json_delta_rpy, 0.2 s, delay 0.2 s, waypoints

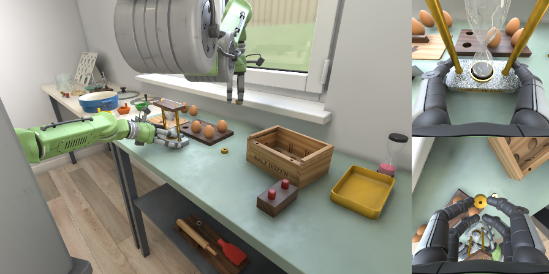R 557 -214 178, 0 0 -100, -98 -18 0, 20, tips 18 -17 146, 18 19 146, -18 10 144, -18 -9 144. L 533 39 30, 77 -47 -42, -52 -85 0, 102, tips 18 64 149, 18 -54 151, -18 -72 147, -18 80 143. Base. Camera -190 -322 390, 87 25 -43, 26 -96 -4

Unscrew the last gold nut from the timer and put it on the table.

{"right": {"position": {"x": 0.9, "y": -6.7, "z": -46.3}, "rotation": {"roll": -0.4, "pitch": 0.0, "yaw": -14.9}, "grip": 0.04, "thumb": {"thumb_x": 0.0, "thumb_y": 8.0, "thumb_z": -2.5}, "index": {"index_x": -1.0, "index_y": -11.5, "index_z": -4.0}, "middle": {"middle_x": 0.0, "middle_y": -3.6, "middle_z": -1.0}, "ring": {"ring_x": 0.0, "ring_y": 3.1, "ring_z": -1.0}}, "left": {"position": {"x": -0.1, "y": 1.1, "z": -0.1}, "rotation": {"roll": 0.2, "pitch": 0.0, "yaw": 0.0}, "grip": 0.69, "thumb": {"thumb_x": 0.0, "thumb_y": -4.2, "thumb_z": 0.9}, "index": {"index_x": 0.0, "index_y": 17.0, "index_z": 1.0}, "middle": {"middle_x": 0.0, "middle_y": 25.0, "middle_z": 5.6}, "ring": {"ring_x": 0.0, "ring_y": -32.5, "ring_z": 9.0}}, "base": {"forward": 0.0, "left": 0.1, "turn_left": 0.0}}
